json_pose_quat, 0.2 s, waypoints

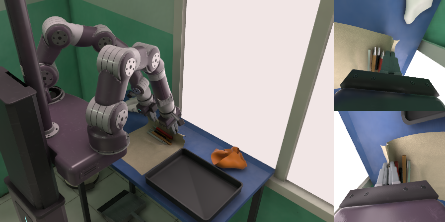R 481 -94 67, 33 0 -94, -94 -1 -33, 6. L 482 42 65, 33 -1 -94, 94 1 33, 2. Base. Camera -444 -913 1041, 60 56 -58, 69 -72 1
{"right": {"position": [0.481, -0.094, 0.067], "rotation": [0.118, -0.702, 0.693, -0.117], "gripper": 0.006}, "left": {"position": [0.482, 0.042, 0.065], "rotation": [0.122, 0.693, 0.701, 0.117], "gripper": 0.002}, "base": [0.000, 0.000, 0.000]}

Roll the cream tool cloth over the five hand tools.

{"right": {"position": [0.459, -0.096, 0.066], "rotation": [0.156, -0.693, 0.686, -0.158]}, "left": {"position": [0.461, 0.043, 0.066], "rotation": [0.160, 0.683, 0.694, 0.159], "gripper": 0.000}}
